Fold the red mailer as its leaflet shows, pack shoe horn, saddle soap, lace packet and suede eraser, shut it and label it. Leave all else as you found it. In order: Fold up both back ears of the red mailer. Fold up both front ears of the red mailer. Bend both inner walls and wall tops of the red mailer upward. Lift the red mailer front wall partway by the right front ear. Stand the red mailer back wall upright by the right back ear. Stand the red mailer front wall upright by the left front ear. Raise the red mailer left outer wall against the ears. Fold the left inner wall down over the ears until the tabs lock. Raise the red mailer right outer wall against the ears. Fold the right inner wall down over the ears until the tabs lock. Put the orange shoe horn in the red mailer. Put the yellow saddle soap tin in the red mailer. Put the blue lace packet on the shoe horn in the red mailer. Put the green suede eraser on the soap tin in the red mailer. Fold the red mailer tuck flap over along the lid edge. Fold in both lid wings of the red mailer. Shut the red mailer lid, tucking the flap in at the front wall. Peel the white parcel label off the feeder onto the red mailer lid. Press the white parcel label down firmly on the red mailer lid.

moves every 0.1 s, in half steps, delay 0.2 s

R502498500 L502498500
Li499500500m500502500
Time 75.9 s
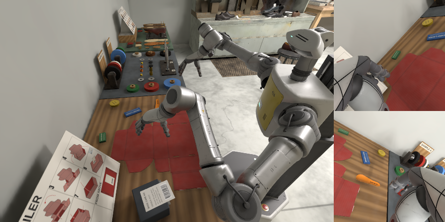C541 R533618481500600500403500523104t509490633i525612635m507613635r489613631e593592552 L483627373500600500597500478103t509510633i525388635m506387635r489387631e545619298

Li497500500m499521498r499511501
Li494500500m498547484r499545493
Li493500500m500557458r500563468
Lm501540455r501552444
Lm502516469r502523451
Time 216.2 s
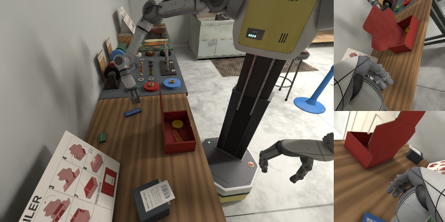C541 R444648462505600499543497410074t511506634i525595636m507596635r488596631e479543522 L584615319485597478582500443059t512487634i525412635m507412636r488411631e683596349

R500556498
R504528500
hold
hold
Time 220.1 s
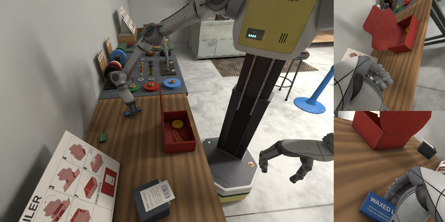C541 R439669459504600500550498413040t513518634i525574636m507575635r489575631e480565507 L584615319485597479582500443059t512487634i525412635m507412636r488411631e683596349

R504400502t501514498
R502434500t501515498
Rt501515498
Rt501515498
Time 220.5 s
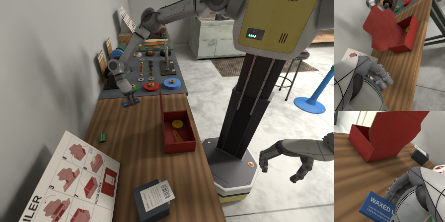C541 R440650459503600500550499413040t513518634i525573635m507575635r489575631e477547516 L584615319485597479582500443059t512487634i525412635m507412636r488411631e683596349

R502498500t501515498
R510496505500502500500t501515498
R545496520500516500500t501515498
R582496538500530500500t501515498
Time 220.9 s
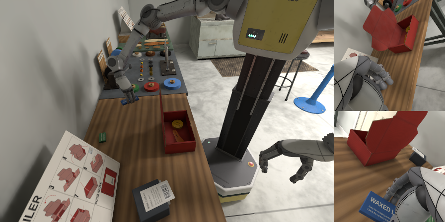C541 R439647459504600500550498413040t513518634i525573635m507575635r489575631e477545517 L584615319485597479582500443059t512487634i525412635m507412636r488411631e683596349

R604494549500536500500t501514498
R606494549498536500500t501514498
R606496541498538500500t501515498
R607500531500538500500t500515498
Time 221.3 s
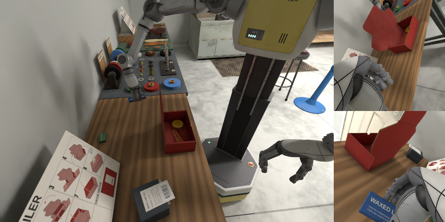C541 R453646465504600500534499406040t513518634i525573635m507575635r489575631e483536530 L584615319485597479582500443059t512487634i525412635m507412636r488411631e683596349

R611502524500536500500t500515498
R613502518498536500500t500514498
R615500516498538500500t500514498
R613500514500538500500t500515498
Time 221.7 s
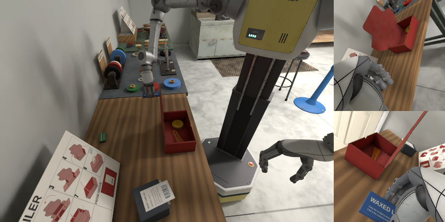C541 R475646472504600499508498400040t513518634i525574635m507575635r489575631e494530545 L584615319485597479582500443059t512487634i525412635m507412636r488411631e683596349

R608500508500536500500t500515498
R598498495500536500500t500515498
R576496468500536500500t500514498
R555496443500536500500t500514498
